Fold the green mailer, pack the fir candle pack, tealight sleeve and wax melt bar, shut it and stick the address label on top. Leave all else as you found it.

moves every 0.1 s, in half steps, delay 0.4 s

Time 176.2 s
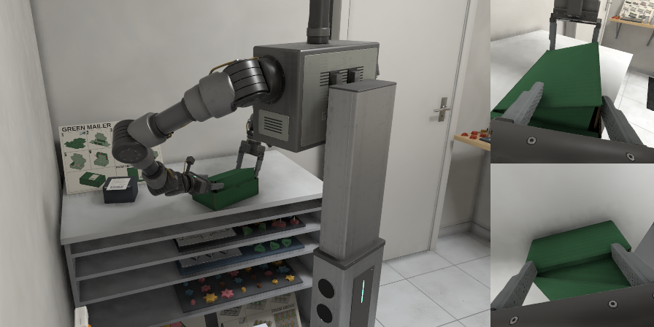C520 R497665669476595478566499425104e567569695 L467658628562527574574513434077e415589538

hold
hold
hold
R505516503
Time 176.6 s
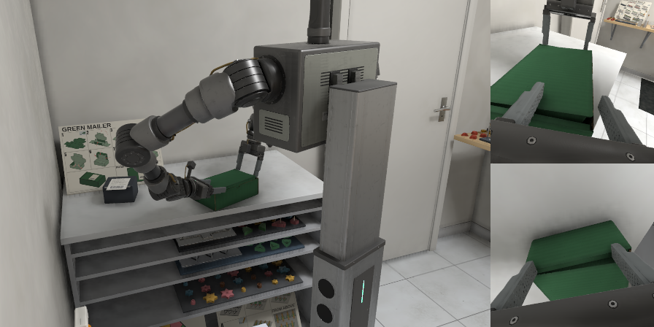C520 R497665669476595478566499425104e566569695 L469661626564525573573510433076e417592538

R502496501
R496476495
R488460489
R478466482
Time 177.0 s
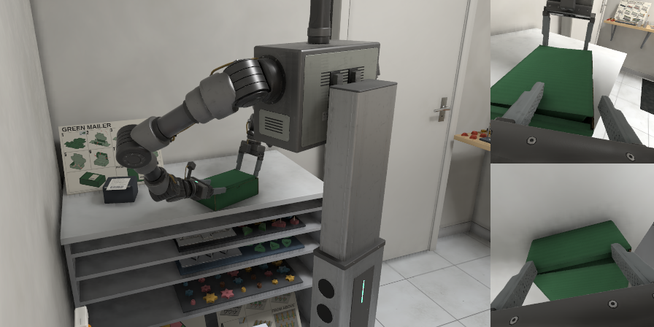C520 R497665669476595478566499425104e566569695 L469661626563525573573511433076e417592538

R472484475
R472504477
R481514487e476502491
R490518495
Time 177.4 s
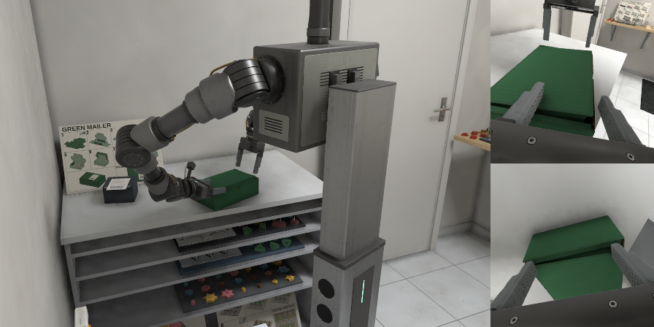C520 R497659667477595481566501425104e566567695 L469661627563524573573511433076e417592537

R496516501
R499514502
R499514502
R499516502
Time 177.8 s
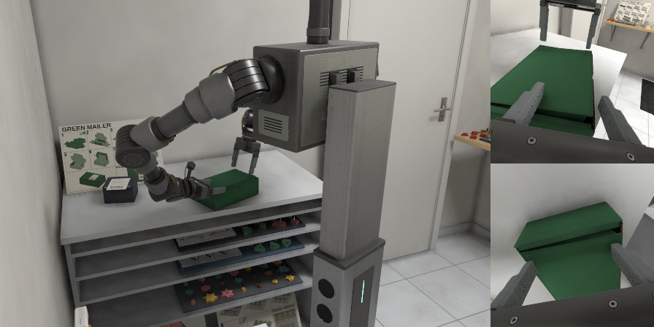C520 R493660663477595481566501425104e561566694 L469661627564524573573511433076e417592537

R499520502
R497522503
R497526503502500499500
hold
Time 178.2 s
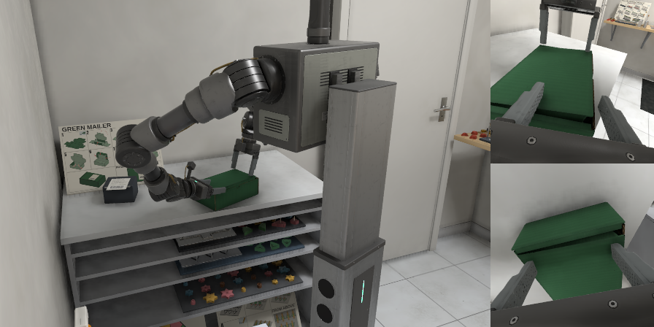C520 R492661663477595480566500425104e560567693 L469661627563525573573511433076e417592537

hold
hold
R499504504 L499502498
R502488508 L494486494
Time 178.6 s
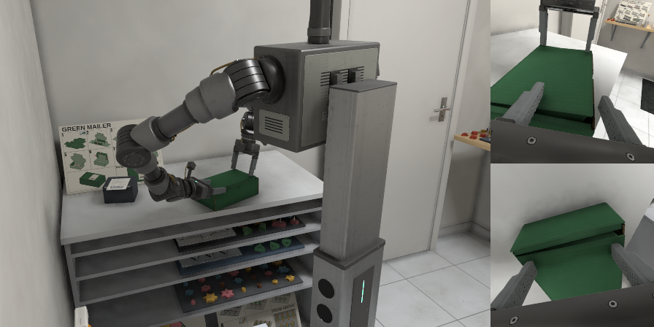C520 R492661663479595479566498425104e559567693 L469661627563525573573511433077e417592538

R515478521 L474480485
R531474532 L457480475
R546486540 L442490467
R551500543501500504500 L438500467
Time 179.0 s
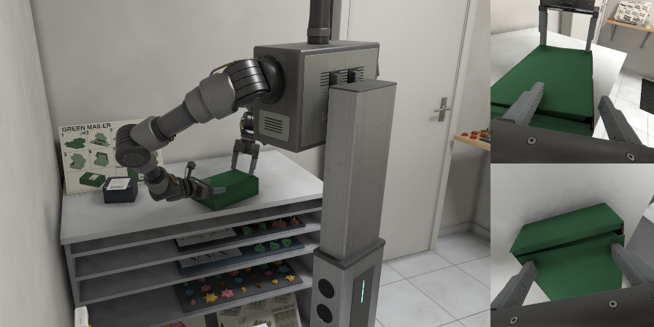C520 R492661663480596479566497425104e559567692 L469661626564526573573510433076e417592537

R536518537500498515500 L440520483496504501500
R519530521500494527500 L452542502493506504500
R505540509498494536500 L468560520490508509500
R501544504500494540500 L479566527490508509500
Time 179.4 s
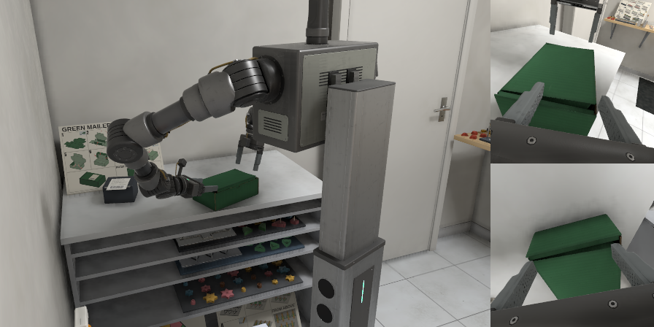C520 R499658669478596481566500425104e566564696 L460658622564527572573507432076e413587533

R498546501500494540500e567552492 L496558528492506509500
R498544499499494538500 L506544527495504506500
R491538492500496529500 L507526517
R486530488499498519500 L502512508
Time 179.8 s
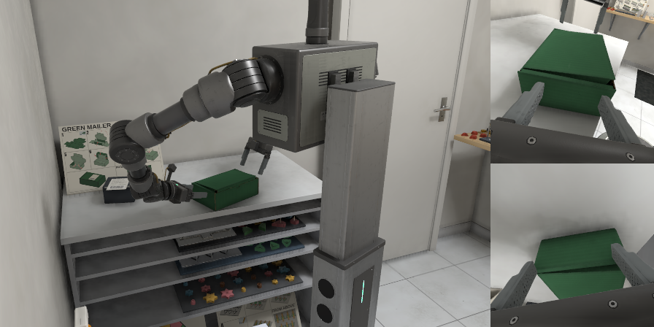C520 R502664673462590479567512427104e580569698 L451666622566533568570507429076e414588535

R481518485 L504502505
R483508486 L509502508
R485502486 L512500511
R490500488 L512500511
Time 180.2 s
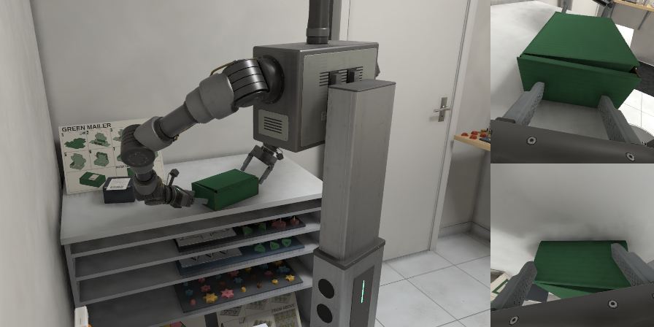C520 R501671672444580478566526429104e591579696 L452674627567537565568507427076e419594543

R493500492 L509500508
hold
hold
R491496490496500499500 L511494507497500497500
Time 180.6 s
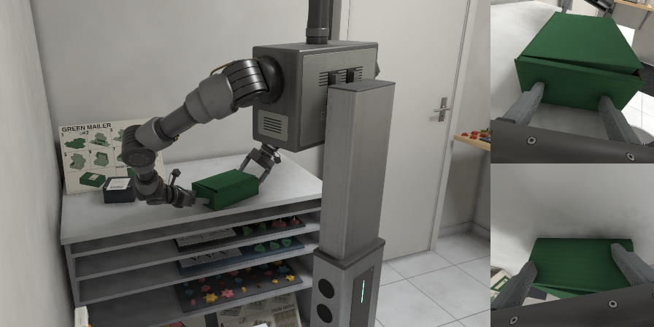C520 R498673670443579478565528429104e589582695 L453674628566537565568507427076e419594544

R491490490493500496500 L511488509494500494500
R491480490484500488500 L511480509488500487500
R491474490476498482500 L511474509479500479500
R489470491470498478500 L511470509473500473500
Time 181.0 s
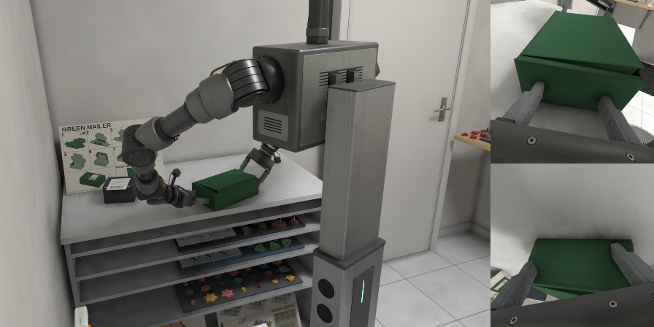C520 R498673670443579478565528429104e589582695 L453674628566537565568507427076e419594544

R489472491467500474500 L511470509472500471500
R488474489467500473500 L511474507470500471500
R490476488467500473500 L511476507470500471500
R493478490467498474500 L511478507470502469500
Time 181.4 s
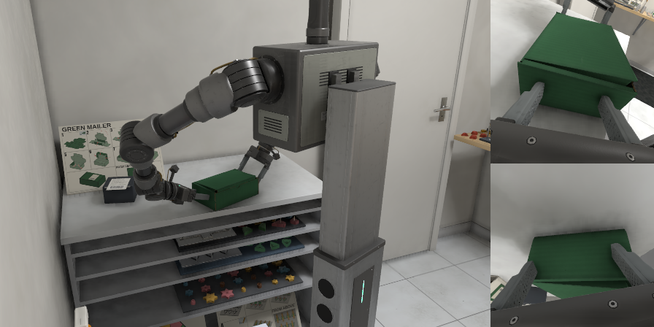C520 R498670670451582470567514427104e586579696 L453670628570538561568492427076e418591545

R493480490467496474500 L512480505472502469500
R493482492467496473500 L512482507472502469500
R493484492467496473500 L512482505472504469500
R495486489469496474500 L510484505472504471500
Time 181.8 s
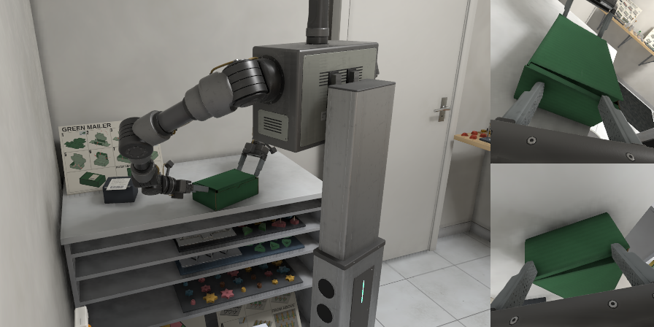C520 R498665670466582454566486426104e576575696 L453666628576536554565465432076e417589546

R493488490470496478500 L510488505475504472500
R493490492476496482500 L512490505481504479500
R493492492482496489500 L512494505487504483500
hold
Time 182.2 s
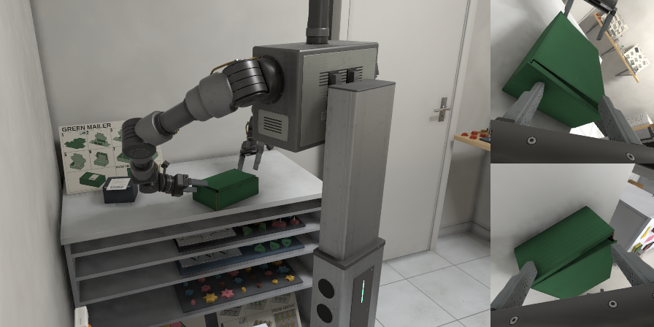C520 R498663670480575437561459432104e563573692 L453663629582531548556441442076e418590549

R495496489
hold
hold
hold
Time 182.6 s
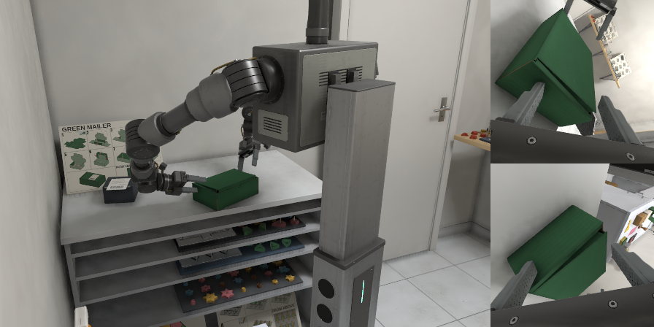C520 R498661670489569428555444438104e549574685 L453661629586527544548428450076e420591552

R507498504 L499500490
R521498514497496505460 L488500474499502498460
R536502522505490517460 L485506463495494504460
R539504519516482533460 L492510459487486512460
R539502511529472548460e612478560 L503514461482478518460
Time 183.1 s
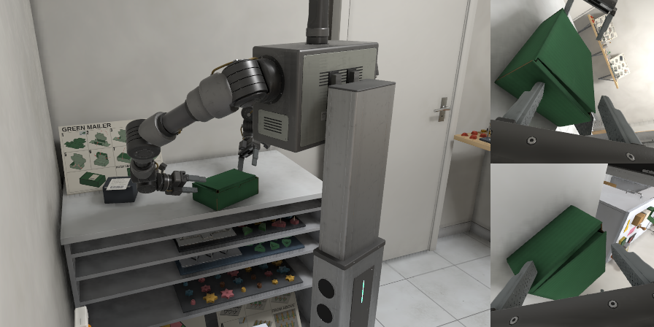C520 R498661670489569428554443438104e547574685 L453661629586527544548427451076e421591552

R534500502537464554460e614472551 L507516469479472521460
R525506494541460552460e591472537 L509518476480468523468e473466445
R517516488545454545460e563480521 L510518484482466522500
R509520487549452537468e531480513 L508514491483466520500
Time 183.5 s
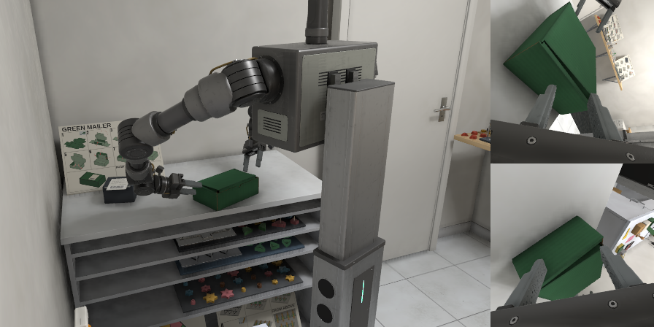C520 R504662673486571431567456440068e556573689 L451663622582533547553427457038e417589546

R505516488552448532500 L504512493485466519500
R503514491553448530500 L505512494486464521500
R506514492555448529500 L508512493484464522500
R506516492555448529500 L512512492484464522500
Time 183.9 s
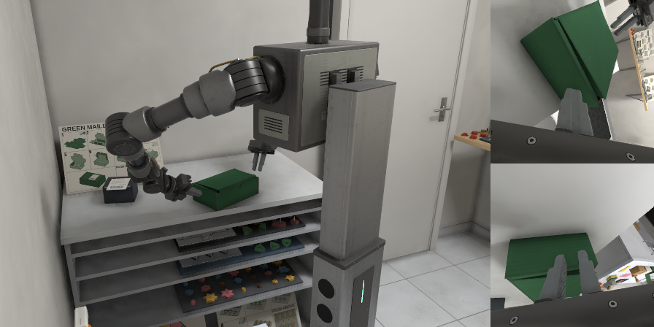C520 R509664672478582448590498457010e573568697 L453666618564550558571432480000e412583535

R506518492554448527500 L510512493486464521500
R505520490554450527500 L508516493486464521500
R505518488555448529500e525528499 L508516493485464519500
R505518490553448530500e537540497 L508514493483464520500
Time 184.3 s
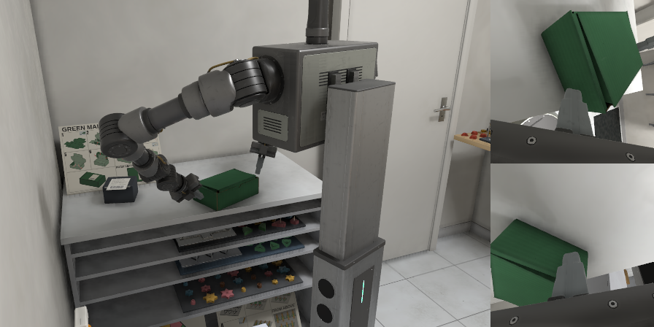C520 R509667670474592472596526496000e576564699 L454669617542564564581442505000e410581528

R505518490553448530500e550554493 L511514495484464522500
R506518492552452528500e557562489 L511514497486466521500
R503518491547456525500e552560486 L512514498487470519500
R492518486532470517500 L516516506490478514500
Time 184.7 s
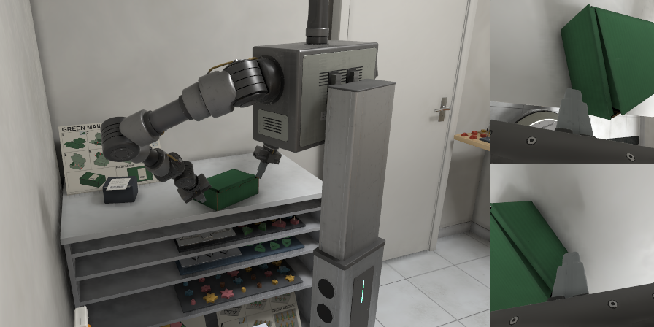C520 R510670668462592495584537540000e578566699 L456672615517575564584454530000e411584528

R481520479517484509500 L521518514494488508500
R479514479506494505500 L520516517
R485506484 L512508513
R488500489 L510500512
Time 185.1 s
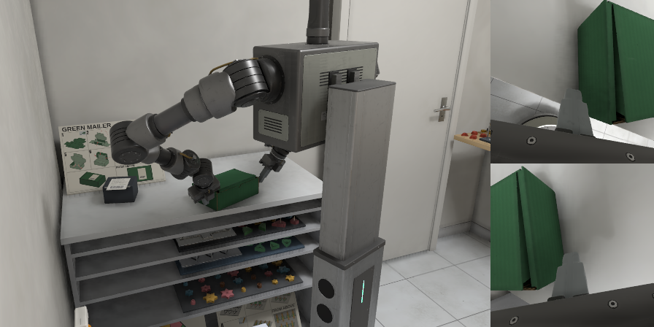C520 R511674666446584509559530575000e587576697 L459674615494581558580469552000e414589535

R490500488 L511498509
R491500490 L512498511
R490500488 L512498511
R490500486 L512500511
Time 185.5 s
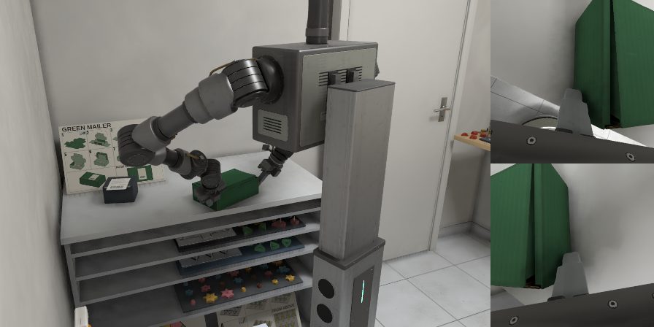C520 R508676663443582510555528578000e586581695 L462677617490582556579472555000e418593541

R490500488 L512500511
hold
hold
R488496487496498501500 L512496513501502496500
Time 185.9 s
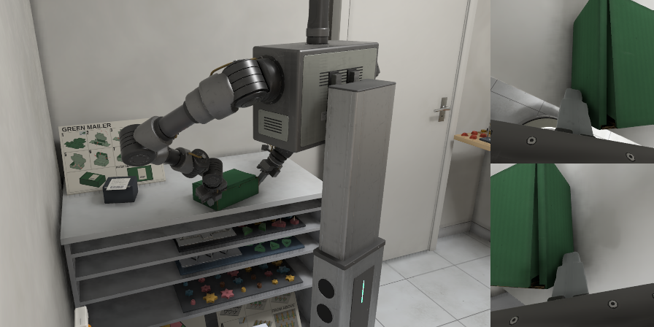C520 R507676662444582512556527578000e584582694 L463676618489582556578473556000e419593543

R485492486494498500500 L513492515500502494500
R483484486488496495500 L513484517497502489500
R482474489483496491500 L512474517491502484500
R481466491479496486500 L510466520487504479500
R479464494476498482500 L506462521484502476500
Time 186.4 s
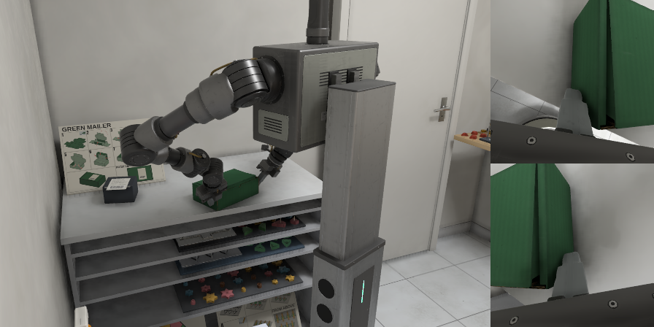C520 R507676662444582512557527578000e584582694 L463676618488583555578474556000e419593543

R475462495473498481500 L503460522481502472500
R474462497471498482500 L503460524481502470500
R474462497471498480500 L501460525481502470500
R473462500471498480500 L501462525479502473500
